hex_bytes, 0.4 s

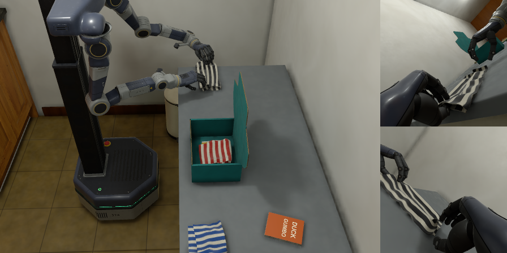R 32 1200 1563, 51 82 26, 73 -57 38, 33, tips 15 23 124, 21 71 125, 4 71 125, -13 71 122, -28 74 110. L 83 1223 1792, 39 62 -68, -30 79 54, 5, tips 15 -37 122, 21 -56 123, 4 -58 124, -13 -56 122, -28 -59 109. Base. Camera 2044, 0 69 72, 100 0 0

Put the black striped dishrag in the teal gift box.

800800800800800800A7F800800800800800800800800800800800800800800800800800800800800800F3F7F78698298007CB81D8007EB8138008008007FD81D801800800800
